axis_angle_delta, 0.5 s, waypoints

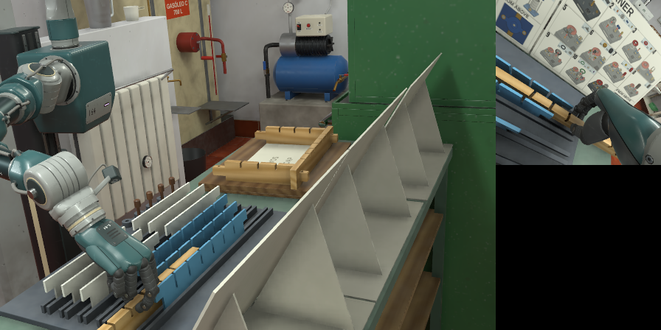R 523 -647 62, 0 1 -100, 98 -20 0, 9, tips 15 34 124, 24 58 125, 7 59 125, -10 42 57, -22 40 52. Base. Camera 940 -1341 551, -28 90 -34, 96 27 -7

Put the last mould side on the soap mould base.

position: 1.3 0.8 9.0; gripper: 0.0; thumb: 0.3 2.6 -1.1; index: -0.3 -1.4 -0.5; middle: -0.2 -1.2 -0.6; ring: -0.1 0.1 -0.1; little: 0.0 0.0 0.0
base: 0.0 0.0 0.0
